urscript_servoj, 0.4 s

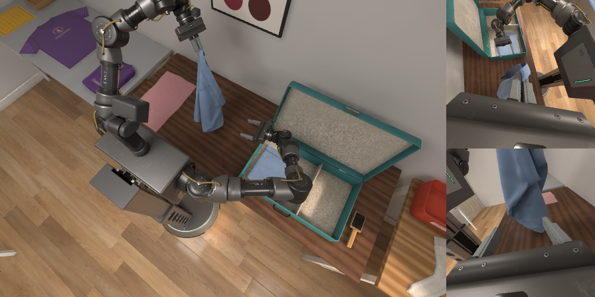R joints 89 60 -113 97 -6 58 65, 494 -226 272, -14 97 -21, 99 13 -3, 88. L joints 140 11 -112 61 -62 83 56, 503 35 637, -25 -61 -75, -92 38 0, 4. Torso joints 777. Base. Camera -15 -450 1261, 31 24 -92, 56 -83 -3
servoj([1.5544, 1.0534, -1.9649, 1.6961, -0.1074, 1.0118, 1.1319]) # right
rq_move(51) # right
servoj([2.4408, 0.1966, -1.9519, 1.0630, -1.0842, 1.4534, 0.9794]) # left
rq_move(247) # left
set_torso([0.777])
set_base([0.000, 0.000, 0.0000])

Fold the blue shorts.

servoj([1.4601, 0.9656, -1.8901, 1.5991, -0.0294, 1.1556, 1.1667]) # right
rq_move(76) # right
servoj([2.4661, 0.0967, -2.1722, 0.9750, -0.8449, 1.7195, 0.9004]) # left
rq_move(243) # left
